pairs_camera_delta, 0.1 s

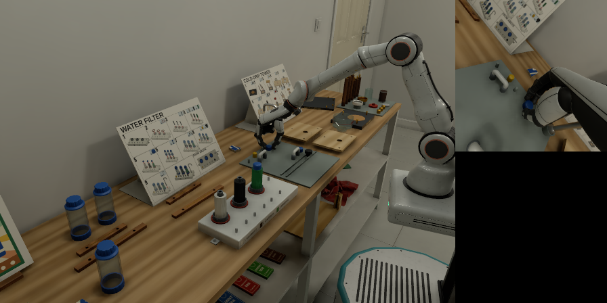R 189 -30 1656, 0 89 45, -97 -11 22, 21, tips 22 45 177, 34 87 178, 9 88 179, -14 57 89, -30 57 79. Base. Camera 1517, 0 -90 -44

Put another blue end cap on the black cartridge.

position x=+0 y=+0 z=+0 grip=-15 thumb thumb_x=+0 thumb_y=+13 thumb_z=-3 index index_x=-1 index_y=-5 index_z=-1 middle middle_x=+0 middle_y=-7 middle_z=-2 ring ring_x=+0 ring_y=+1 ring_z=-4 little little_x=+0 little_y=+1 little_z=-3 | base forward=+0 left=+0 turn_left=+0.0
